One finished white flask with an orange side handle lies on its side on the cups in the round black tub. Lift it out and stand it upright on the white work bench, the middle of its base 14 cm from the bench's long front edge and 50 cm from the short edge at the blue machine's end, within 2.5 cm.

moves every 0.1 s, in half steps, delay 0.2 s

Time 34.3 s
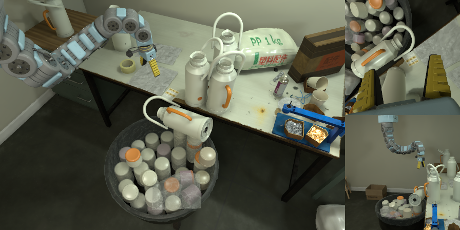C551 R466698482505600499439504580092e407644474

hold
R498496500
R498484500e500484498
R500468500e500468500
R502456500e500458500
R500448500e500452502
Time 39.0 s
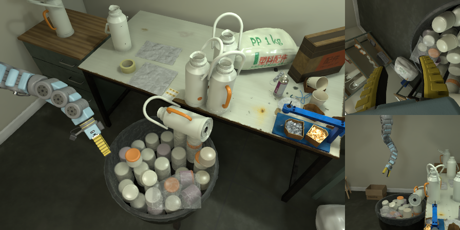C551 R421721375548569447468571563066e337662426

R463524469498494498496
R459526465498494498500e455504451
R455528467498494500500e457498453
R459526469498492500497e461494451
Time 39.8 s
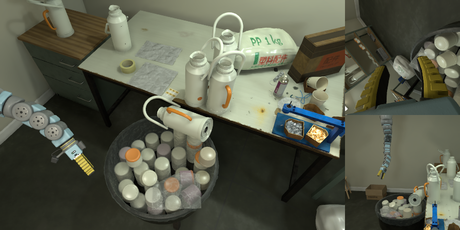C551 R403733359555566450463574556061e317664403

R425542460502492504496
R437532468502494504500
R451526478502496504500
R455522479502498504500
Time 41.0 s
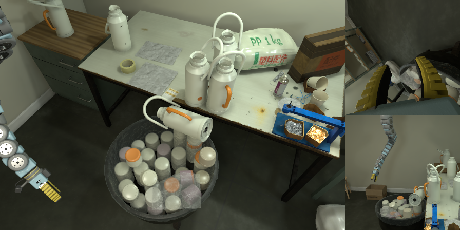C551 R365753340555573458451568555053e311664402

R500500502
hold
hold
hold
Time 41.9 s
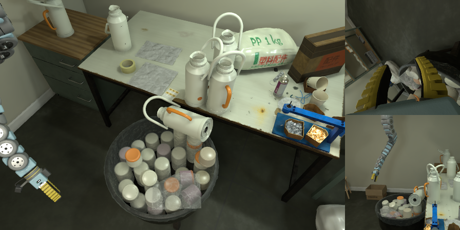C551 R365753342554573459451568555053e311664403

B500534500
B500540500
B500544499
B500549499
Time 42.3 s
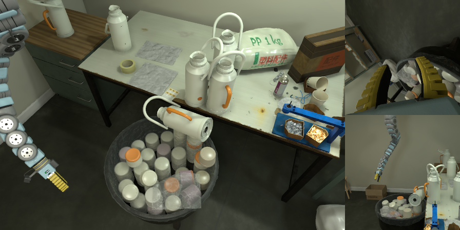C551 R371753354554573459451568555053e316664413

B499554500
B499558500
B500561500
B500564500
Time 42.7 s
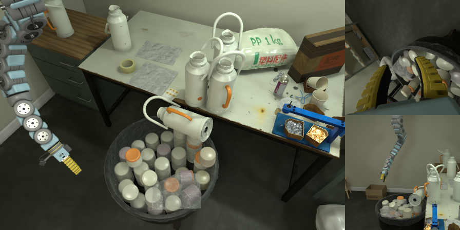C551 R380753371554573459451568555053e326664433

B500567499
B500569499
B499570500
B499571500
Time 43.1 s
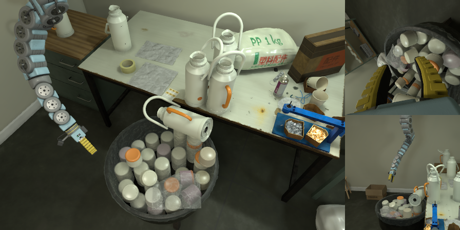C551 R394753400554573459451568555053e339664458

B500571500
B500570499
B500569499
B500568500
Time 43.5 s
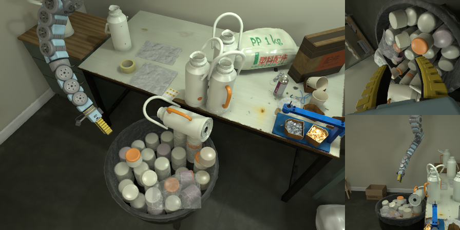C551 R407753425554573459451568555053e353664487

B499566500
B499563500
B500559500
B500555499
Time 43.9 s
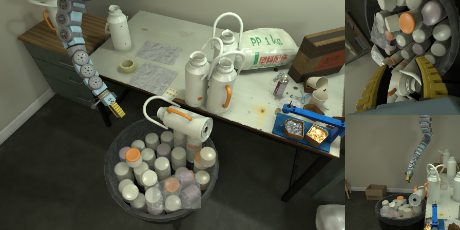C551 R422753456554573458451568555053e367664514

B499551499
B499546500
B500541500
B500536500
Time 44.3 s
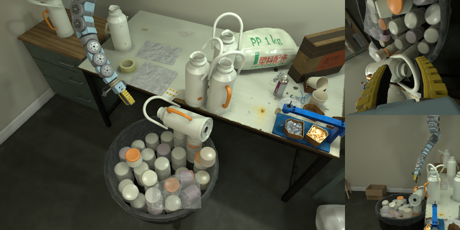C551 R431753475554573458451568555053e378664536

B500530500
B500523500
B499517500
B500511500
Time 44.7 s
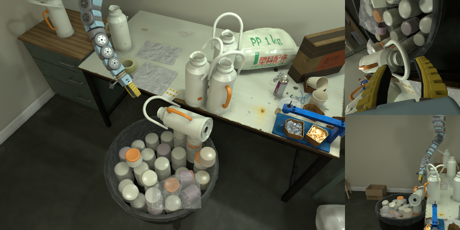C551 R440753491554573458451568555053e385664551

R500500500500498500500
hold
hold
hold
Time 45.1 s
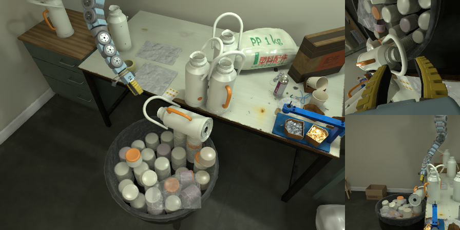C551 R441753494554573458451568555053e388664556

hold
hold
R506510494
R514522486
R523532477
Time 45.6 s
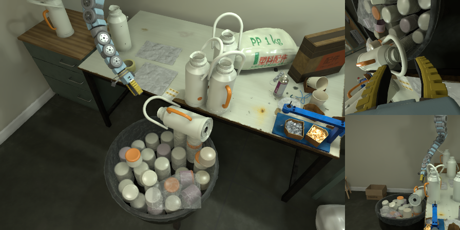C551 R441753494554573459451568555053e387664555

R527542473
R533544467
R531546473
R533542475
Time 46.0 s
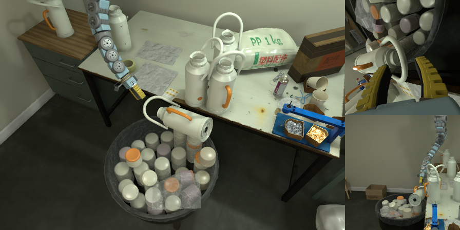C551 R446760489555572459451568554053e395672552

R526540481
R524530483
R514524488
R508512494
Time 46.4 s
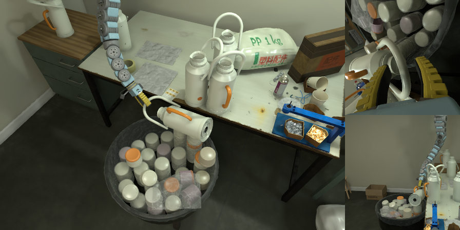C551 R452769484555572458451568554053e406680546

R502504500
hold
R500500500500500500460
R500500500500500500460
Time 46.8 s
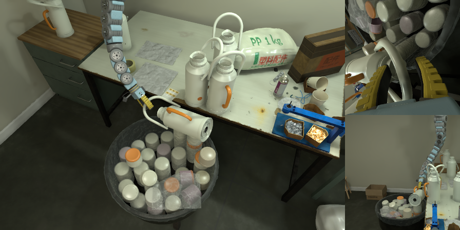C551 R455773482555573459451568555053e410682544

R500500500500500500460
R500500500500500500460
hold
hold
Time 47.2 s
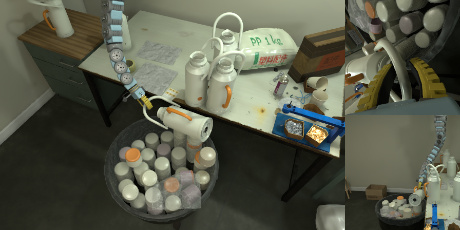C551 R455773482555573459451568554022e410682544

hold
hold
hold
R498500500
Re506502506
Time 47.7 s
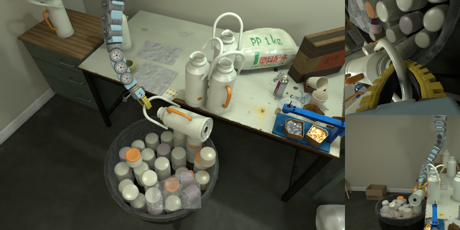C551 R455773482555573459451568555000e410682544

hold
Re512504508
hold
Re514504508
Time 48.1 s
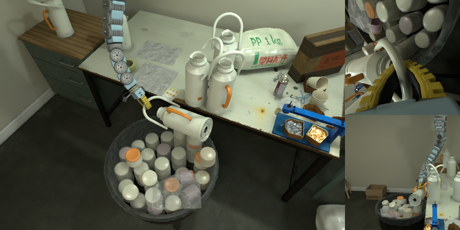C551 R455773482554573459451568555000e411682545

hold
Re514504506
hold
R506488500500500500500e504498510
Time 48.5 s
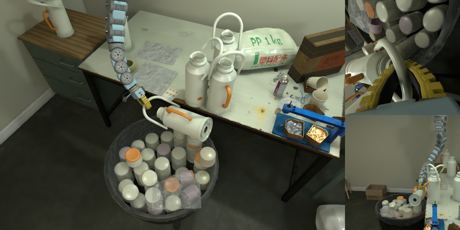C551 R455773482554573459451568555000e414683547

R508476502500498502500
R512460504
R518444502498498502500
R524430503498498504500e464464515
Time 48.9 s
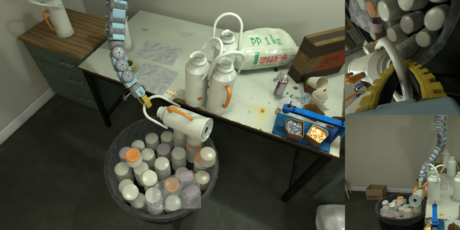C551 R456769482554574459450567554000e414682549

R532418499498498502500e472460511
R538410493498498502500e490464512
R544408485496498502500
R549410475496498502500
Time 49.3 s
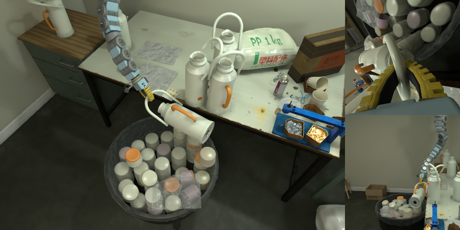C551 R461756483552575459447566553000e407675552

R549412469498498504500
R549414463498496504500
R547416461498496504500
R545416461498496504500
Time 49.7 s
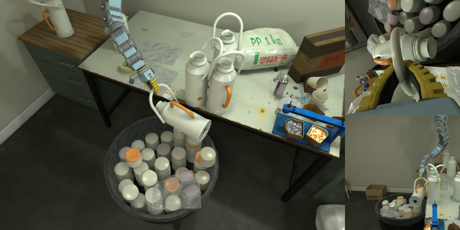C551 R471735478550576458444565551000e413670553

R547410461498496504500
R545412461498498506500
R547416459498498506500e541484443
R551422457498496506500e542482431
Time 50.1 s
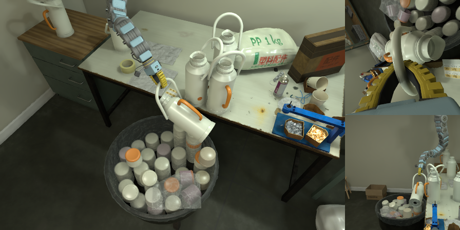C551 R483714468548577458440564548000e422667546

R557424449496496508500e548480423
R561432445498496506500
R561436443498496504500
R563442440498492500500
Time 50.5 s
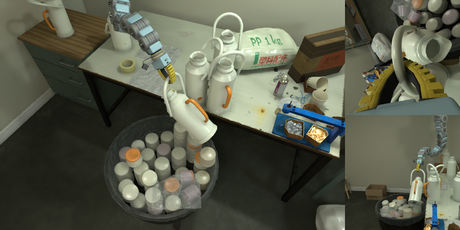C551 R495697458544579457435561546000e432663532

R567446440498488498500
R567446442498486500500
R569442444498486500500e548464417
R571438448498486498500e548460421
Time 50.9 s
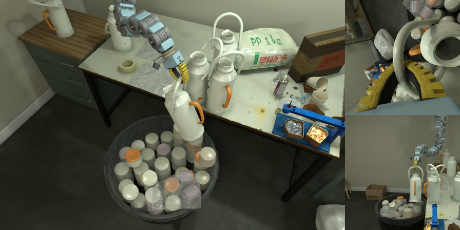C551 R510685445547579460432561540000e444659513

R571438454498484498500
R575438460496482498500
R579440462496482498500
R583448464498482498500
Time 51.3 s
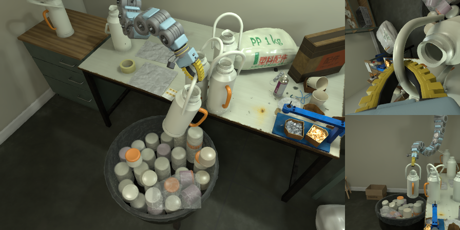C551 R523673435552578464429562532000e456650495

R589452464498480498500
R591464466498480498500
R593470470496478498500
R597478476496476498500
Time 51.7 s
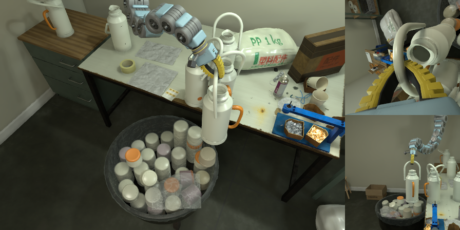C551 R545661425558576472425564519000e471640482

R601486480496478498500
R602492490496480498500
R602494504496480498500
R600496520496480498500
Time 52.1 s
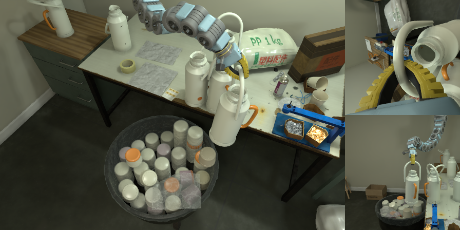C551 R567657420564575482424565504000e488630473

R597496534496482498500
R589498550496484498500
R583502562496484498500
R568504576498488498500
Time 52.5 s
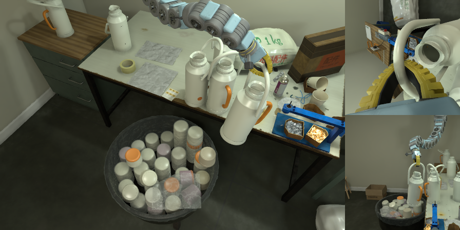C551 R589656426567574490425566491000e505622471

R552502587498492498500
R538504595498494500500
R530508597500494500500
R526506589
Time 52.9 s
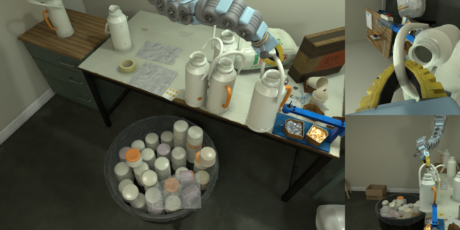C551 R603657444568573495427567484000e515622480

R522506579
R518510570
R518506562
R517506552
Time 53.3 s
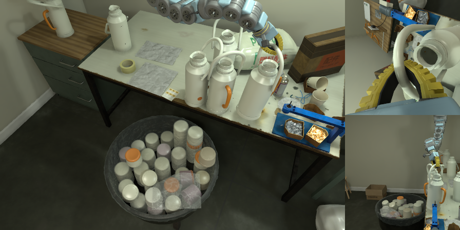C551 R608659461568573496428567482000e518629493

R513508542
R509506532
R507502522
R504498512
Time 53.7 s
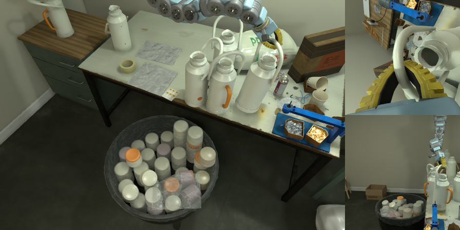C551 R612661474568573497428567482000e520633502

hold
R500498500
hold
hold
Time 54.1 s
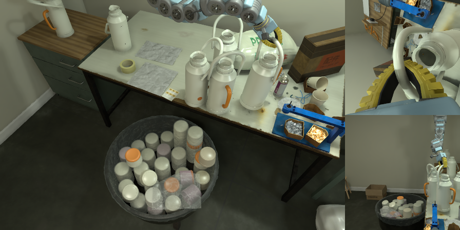C551 R613661476568573496428567482000e521633504

hold
hold
hold
hold
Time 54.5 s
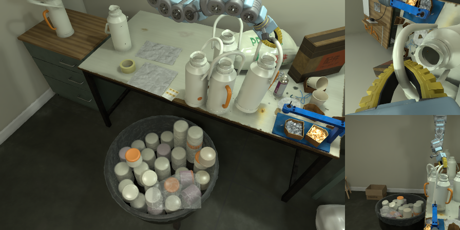C551 R613661476568573497428567482000e521633504

hold
hold
hold
hold
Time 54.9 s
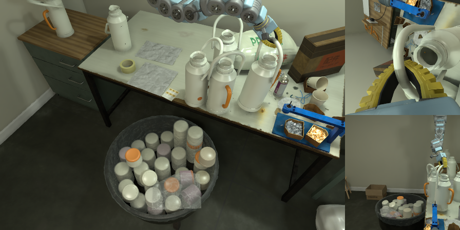C551 R613661476568573497428567482000e521633504

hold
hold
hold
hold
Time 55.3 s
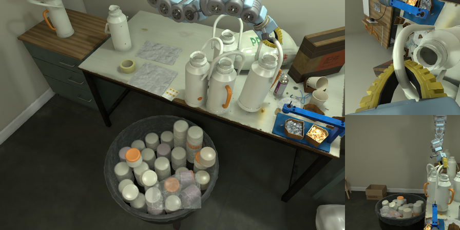C551 R613661476568573497428567482000e521633504

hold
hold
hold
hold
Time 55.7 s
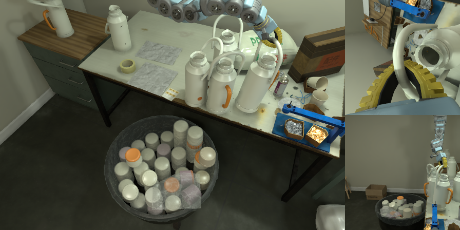C551 R613661476569573497428567482000e521633504

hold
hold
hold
R500500500
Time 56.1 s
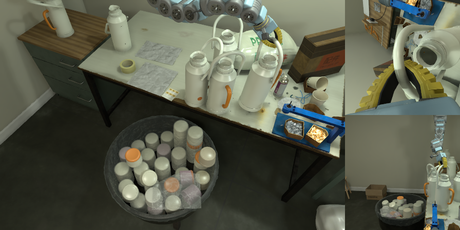C551 R613661476569573497428567482000e521633504

R498504498
R496506496
R496506496
R496504496
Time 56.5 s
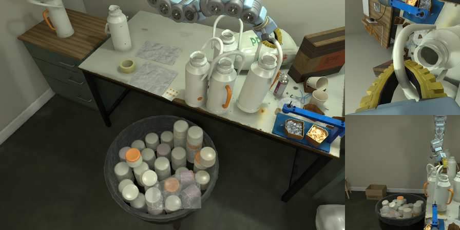C551 R612661476568573497428567482000e521634504

R496504496
R496504496
R496506498
R496506496
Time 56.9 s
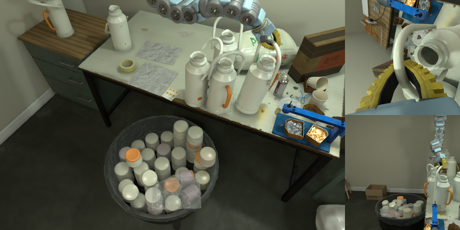C551 R611663475568573497428567482000e520635504

R496506496
R496502496
R496504498
R498512498
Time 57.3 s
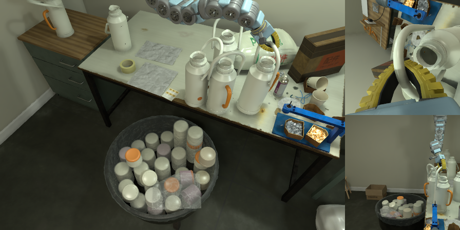C551 R610665475568573497428567482000e519636504

R500520498
R508522500
R518526502
R532526505
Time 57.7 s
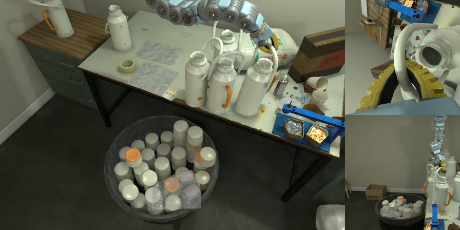C551 R610668474569573496428567482000e518637504

R544522505
R552518507
R552520513
R552514513
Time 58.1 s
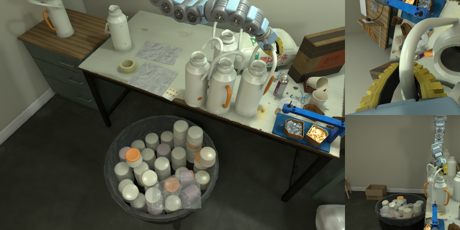C551 R619674475568573497428567482000e523636504

R552512515
R544512515
R536508513
R518508508
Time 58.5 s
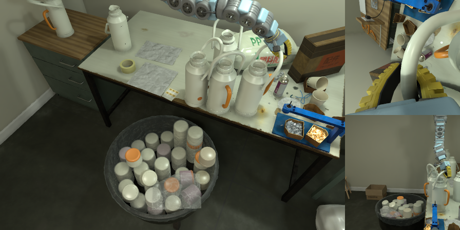C551 R629677477568573497428567482000e533630505

hold
hold
hold
hold
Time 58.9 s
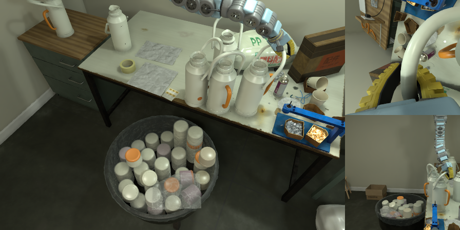C551 R633678479568573497428567482000e537627506

hold
R502496498
hold
hold
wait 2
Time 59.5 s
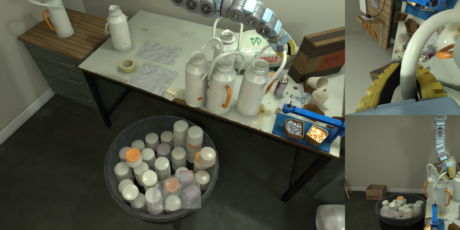C551 R633678479569573497428567482000e537627505

R500500500500500500540
R500500500500500500540
R500500500500500500540
R500500500500500500538
